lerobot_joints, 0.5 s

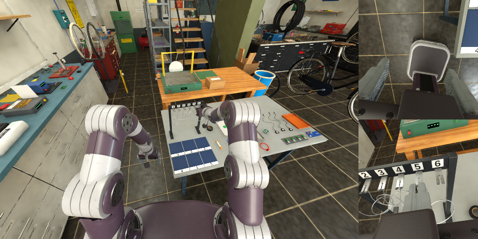R joints 3 44 -2 98 139 30 -149, 695 -147 327, 86 28 -43, 29 -96 -5, 2. L joints -5 20 25 114 0 21 5, 381 162 171, 0 0 -100, 0 -100 0, 94. Torso joints 779. Base. Camera 27 -2 858, 72 -2 -69, -2 -100 0
{"right_j1.pos": 2.8, "right_j2.pos": 43.7, "right_j3.pos": -1.9, "right_j4.pos": 98.4, "right_j5.pos": 139.2, "right_j6.pos": 29.8, "right_j7.pos": -149.2, "right_grip.pos": 2, "left_j1.pos": -4.7, "left_j2.pos": 20.0, "left_j3.pos": 25.3, "left_j4.pos": 114.0, "left_j5.pos": 0.1, "left_j6.pos": 20.7, "left_j7.pos": 4.6, "left_grip.pos": 100, "t1.pos": 778.9, "forward.pos": 0.0, "left.pos": 0.0, "turn_left.pos": 0.0}

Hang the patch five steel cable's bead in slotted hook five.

{"right_j1.pos": 2.5, "right_j2.pos": 45.0, "right_j3.pos": -1.9, "right_j4.pos": 96.4, "right_j5.pos": 140.3, "right_j6.pos": 30.1, "right_j7.pos": -150.4, "right_grip.pos": 0, "left_j1.pos": -4.7, "left_j2.pos": 20.0, "left_j3.pos": 25.3, "left_j4.pos": 114.0, "left_j5.pos": 0.2, "left_j6.pos": 20.7, "left_j7.pos": 4.5, "left_grip.pos": 100, "t1.pos": 778.9, "forward.pos": -0.2, "left.pos": -0.2, "turn_left.pos": 0.0}
